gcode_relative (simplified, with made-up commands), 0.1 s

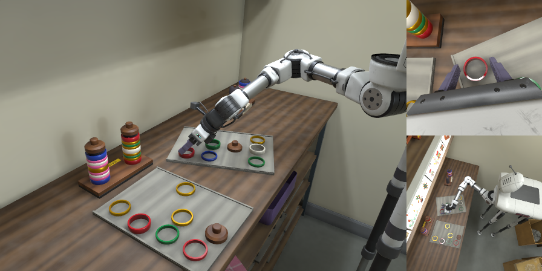R 795 187 45, 62 14 -77, 21 -98 0, 68. Base. Camera 241 943 588, 48 -74 -47, -83 -55 3

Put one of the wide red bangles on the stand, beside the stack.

G91 G1 X0.0 Y-0.3 Z-4.8
